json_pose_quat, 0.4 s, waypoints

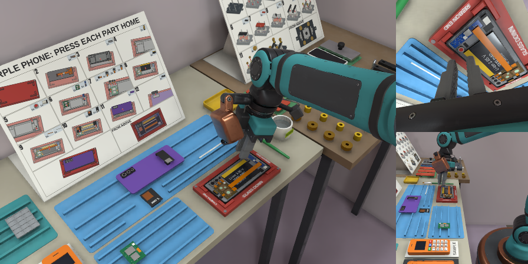R 456 -302 38, 17 16 -97, -65 76 1, 15. Camera 264 336 702, 32 -66 -68, -90 -44 0
{"arm": {"position": [0.456, -0.302, 0.038], "rotation": [0.108, -0.342, 0.932, 0.043], "gripper": 0.015}}

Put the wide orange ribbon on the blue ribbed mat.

{"arm": {"position": [0.415, -0.291, 0.035], "rotation": [0.106, -0.562, 0.817, 0.073]}}
